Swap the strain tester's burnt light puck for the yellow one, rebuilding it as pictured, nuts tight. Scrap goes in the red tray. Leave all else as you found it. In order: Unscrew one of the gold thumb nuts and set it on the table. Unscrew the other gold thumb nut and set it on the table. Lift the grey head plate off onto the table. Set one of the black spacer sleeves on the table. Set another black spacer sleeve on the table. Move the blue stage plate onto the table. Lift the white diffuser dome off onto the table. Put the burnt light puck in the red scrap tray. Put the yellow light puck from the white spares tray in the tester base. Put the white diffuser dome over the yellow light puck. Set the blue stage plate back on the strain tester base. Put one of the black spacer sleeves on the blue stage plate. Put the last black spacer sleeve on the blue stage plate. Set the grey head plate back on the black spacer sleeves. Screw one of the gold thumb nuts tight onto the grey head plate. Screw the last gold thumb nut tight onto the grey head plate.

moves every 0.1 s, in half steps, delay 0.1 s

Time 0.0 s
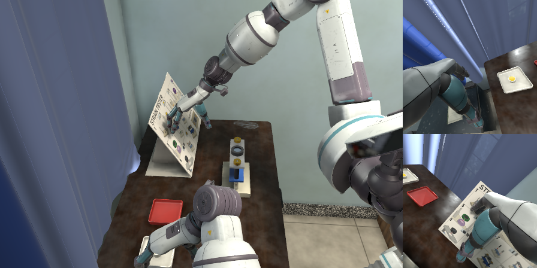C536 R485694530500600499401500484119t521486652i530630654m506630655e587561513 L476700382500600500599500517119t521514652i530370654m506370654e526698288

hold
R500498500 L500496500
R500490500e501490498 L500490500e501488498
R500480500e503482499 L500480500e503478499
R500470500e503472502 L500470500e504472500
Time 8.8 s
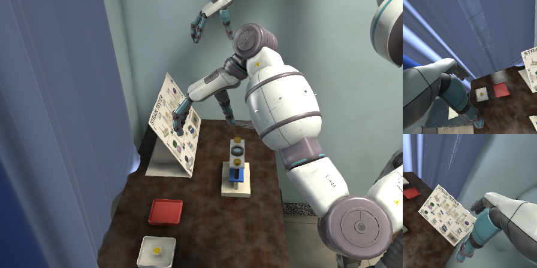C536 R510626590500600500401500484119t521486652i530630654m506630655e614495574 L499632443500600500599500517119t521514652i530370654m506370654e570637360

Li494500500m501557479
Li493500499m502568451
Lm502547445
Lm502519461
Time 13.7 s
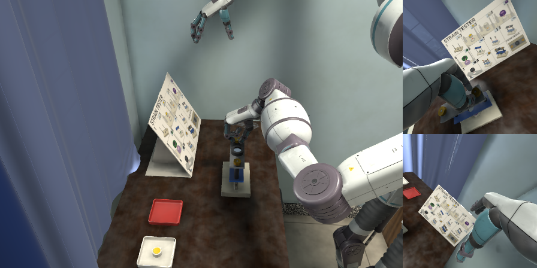C536 R510626590500600500401500484119t521486652i530630654m506630655e614495574 L528701517498600500600502492000t519458651i525431650m509446589e570653399

L519502551t506513504i497481506m500500503
L532508521t512515504i497482505e503506514
L522512474500498500500t509512503i499495501m500500501e503506470
L500500442t501501500e501500446
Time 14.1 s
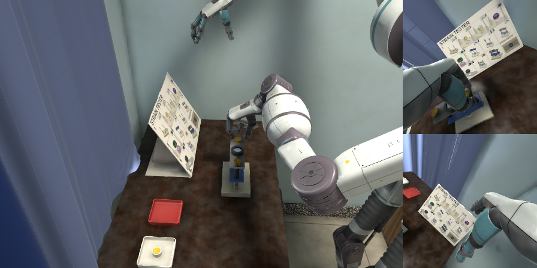C536 R510627591500600500401500484119t521486652i530630654m506630655e614496574 L533701524499600500600501491019t522470654i523415655m509446592e570654406

L480496454t499497499
L469498485t497496499i500504499
L479500530
L499502558
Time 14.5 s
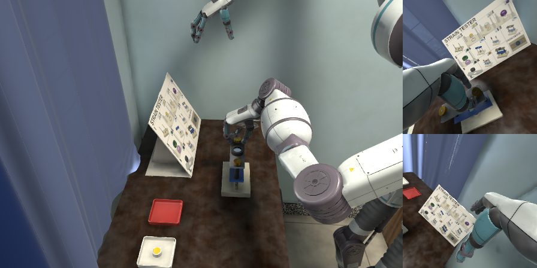C536 R510626589500600500401500484119t521486652i530630654m506630655e614495574 L528701516498600500600502492017t522468653i523416655m509446592e570653399

L523502548e500500541
L532500512t504496500
L520500466
L501498440t501499500
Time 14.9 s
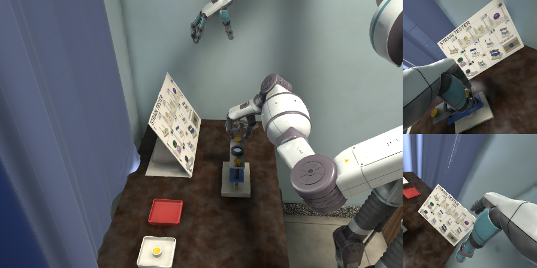C536 R510627591500600499401500484119t521486652i530630654m506630655e614495574 L533701524498600500600502492016t521468653i523417655m509446592e570653406

L478500454
L468502490e492490494
L480500534e492488533
L501500560e498494554
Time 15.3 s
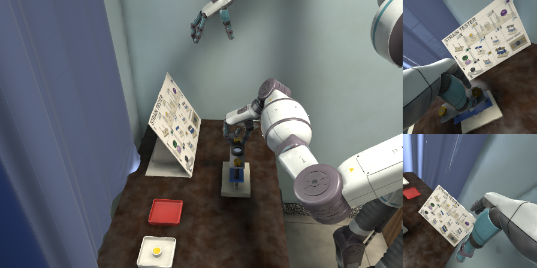C536 R510626589500600500401500484119t521486652i530630654m506630655e614495574 L528701516498600500600502492015t522467653i523416655m509446592e570653399

L522500546t502499500
L532500510t503496500
L520500466
L500500442
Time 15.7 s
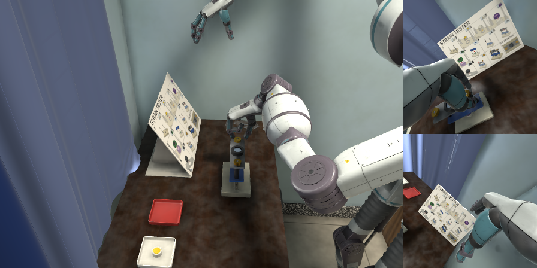C536 R510627591500600499401500484119t521486652i530630654m506630655e614495574 L533701523499600500600501492016t521468653i523417655m509446592e570653406

L478502456e496494460
L470502489
L479498532
L499500558
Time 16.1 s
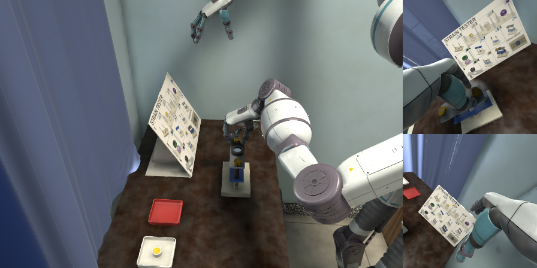C536 R510626590500600500401500484119t521486652i530630654m506630655e614495574 L528701516498600500600502492015t521467653i523417655m509446592e570653399

L522500546
L532500512e502502508
L521500468
L500498442
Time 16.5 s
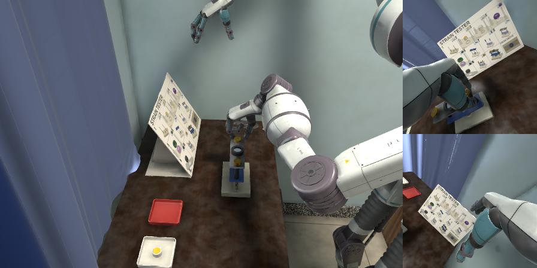C536 R510626591500600499401500484119t521486652i530630654m506630655e614495574 L533701524498600500600502492016t521467654i523417655m509446592e570654406

L478500454
L470502489
L479500532e492490531
L499502558e495492553
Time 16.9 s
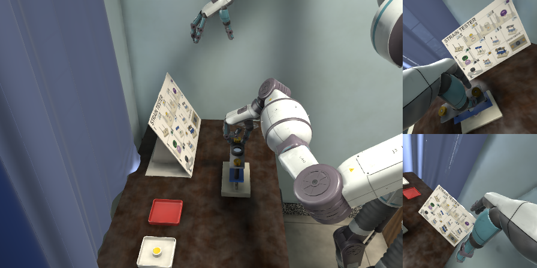C536 R510626590500600500401500484119t521486652i530630654m506630655e614495574 L528701517499600500600501492016t521467653i523416655m509446592e570653399

L522500546
L532498510
L520500466
L500500442
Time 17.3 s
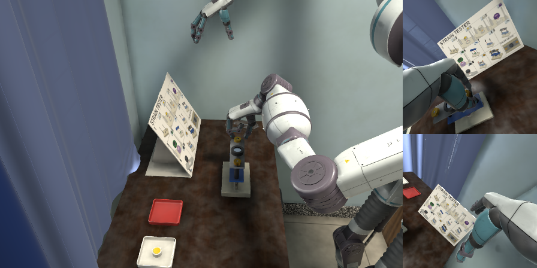C536 R510627591500600499401500484119t521486652i530630654m506630655e614495574 L533701523499600500600501492016t521467654i523417655m509446592e570653406

L478500456e496492460
L470502489
L479498532
L499502558
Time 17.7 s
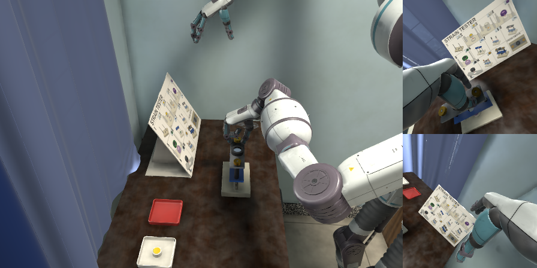C536 R510626590500600500401500484119t521486652i530630654m506630655e614495574 L528701517498600500600502492016t521467653i523416655m509446593e570653399

L522500546
L532500510e502504508
L520500466e500502467
L500498442e500500444
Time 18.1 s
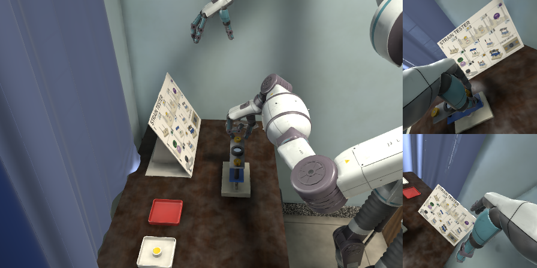C536 R510627591500600499401500484119t521486652i530630654m506630655e614495574 L533701523498600500600502492016t521467654i523417655m509446592e570654406

L478500456e498496461
L470500489
L479500532
L498500556
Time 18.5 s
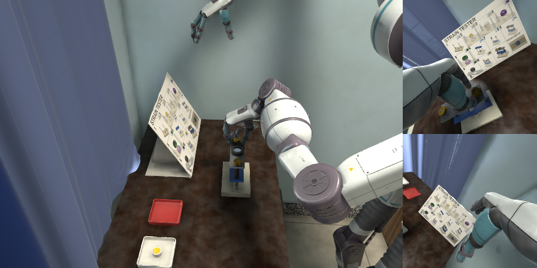C536 R510626590500600500401500484119t521486652i530630654m506630655e614495574 L528701517498600500600502492016t521467653i523417655m509446593e570653399

L512500532
L512500491e499500488
L509502477
hold
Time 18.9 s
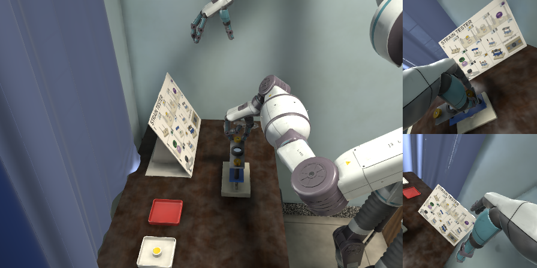C536 R510626591500600499401500484119t521486652i530630654m506630655e614495574 L530701521498600500600502492016t521468654i523417655m509446592e570653403

hold
hold
L501500502
hold
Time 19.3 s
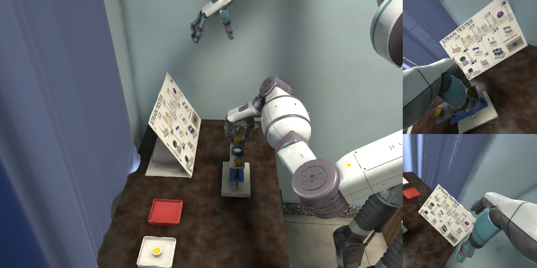C536 R510626590500600500401500484119t521486652i530630654m506630655e614495574 L530701520498600500600502492016t521467653i523417655m509446593e570653402

hold
hold
hold
L510500516
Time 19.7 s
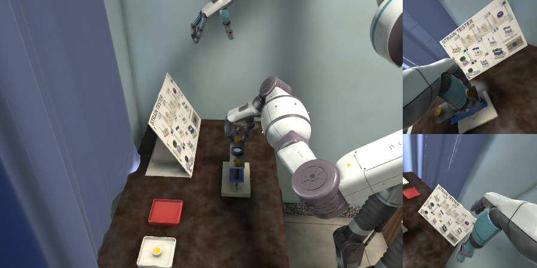C536 R510626590500600500401500484119t521486652i530630654m506630655e614495574 L530701520498600500600502492016t521467653i523417655m509446592e570653402

L519500524
L513500493
L499500455
L480502456e496492460
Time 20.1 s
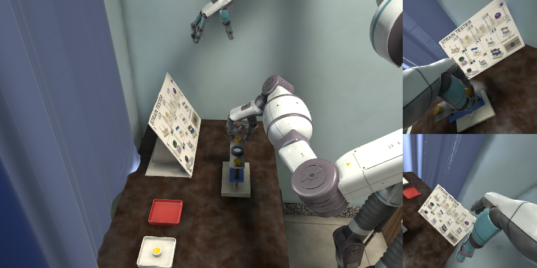C536 R510627591500600500401500484119t521486652i530630654m506630655e614495574 L532701520498600500600502492017t522467653i523413655m509446593e570654403

L469502485i500505500
L478498528i500502500
L499500558
L523500548i500499500
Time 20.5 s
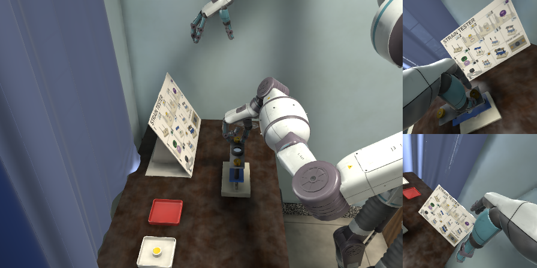C536 R510626589500600500401500484119t521486652i530630654m506630655e614495574 L528701520499600500600501492018t518470654i523417655m509446593e569653401

L532500512i500499500
L520502466e502502467
L499500440e498496445
L478498454
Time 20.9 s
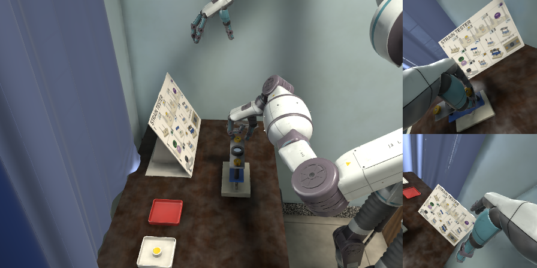C536 R510626591500600499401500484119t521486652i530630654m506630655e614496574 L532701520498600500600502492018t521467653i523413656m509446593e570654404

L470502489i500505499
L480500534i500502500
L499500558
L522500546e500498539
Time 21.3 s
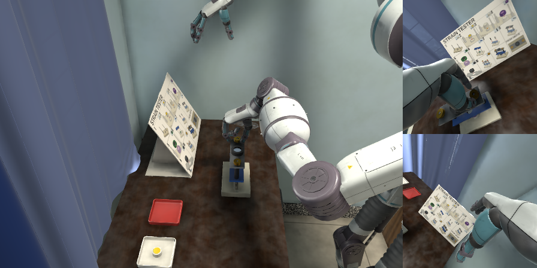C536 R510626590500600500401500484119t521486652i530630654m506630655e614495574 L528701520499600500600501492018t518470654i523417655m509446593e570653401

L532500510
L520500466
L501500442
L478500454
